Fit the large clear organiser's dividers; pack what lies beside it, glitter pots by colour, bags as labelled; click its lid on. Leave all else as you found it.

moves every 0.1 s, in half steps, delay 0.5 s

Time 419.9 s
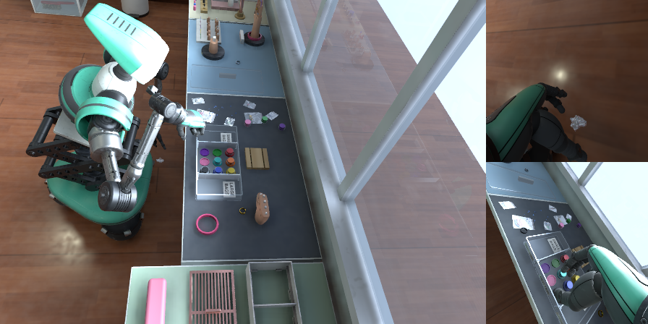C552 R484727447500600500578500562031t516524624i523569625m506570625r490540566l479539560e434744391 L429927601537589475563456436088t515512623i523393624m504424625r484364606l472410609e429794616

Li500497499
Li500497499
Li500497498
Li499497498m500495500r499496496l499498499
Li500497498m501492501r499494494l498498499
Li501496498
Li502495497m500492501
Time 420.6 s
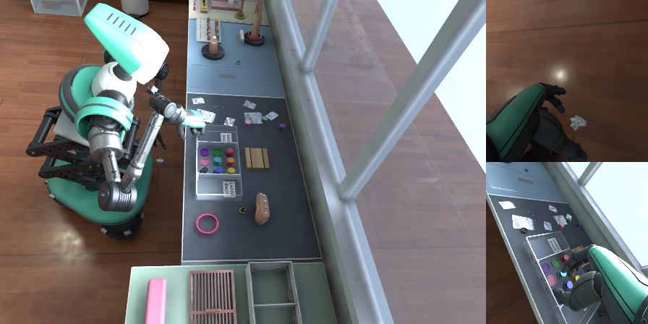C552 R484727447500600500578500562031t516524624i523569625m506570625r490540566l479539560e434744391 L429927601537589475563456436092t515512623i523387621m504424625r484364606l472410609e429794616

Li501495497m500492500r500498499l499497499
Li501496497m500493500r500499499
Li501495497m500493500r500498499
Li501494496m500494499r500498498
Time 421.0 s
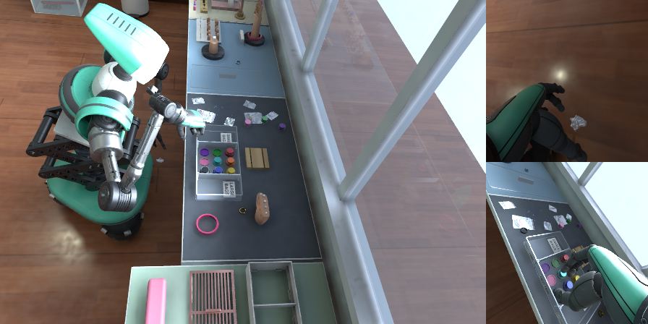C552 R484727447500600500578500562031t516524624i523569625m506570625r490540566l479539560e434744391 L429927601537589475563456436096t515512623i523384619m504419626r483360602l472411609e429794616

Li501494496m500494499
Li500495496m500495499
Li500495496
Li500495496m500498500l499497499
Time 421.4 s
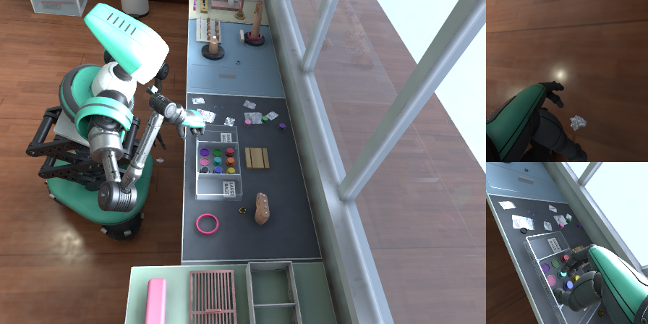C552 R484727447500600500578500562031t516524624i523569625m506570625r490540566l479539560e434744391 L429927601537589475563456436096t515512623i524378616m504410626r483357600l471411609e429794616

Li501494495
L500500498i501495496
L505504491500500498500i501496496l499497499
L513512485500500496500i500496496
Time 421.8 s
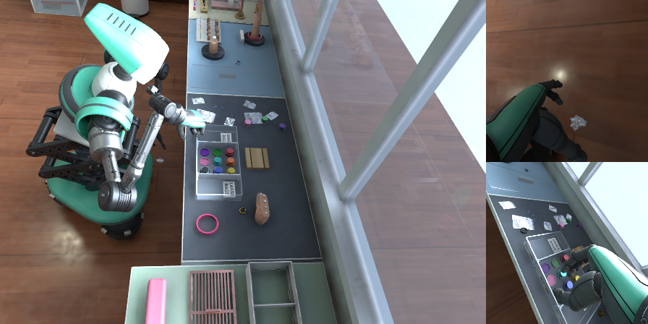C552 R484727447500600500578500562031t516524624i523569625m506570625r490540566l479539560e434744391 L429927601537589475563456436096t515512623i525371611m504403626r483355598l471410609e429794616

L518516478498500496500l499497499
L518516474498500496500i500496496
L518516476i500496496
L518516476500498496500i500497496
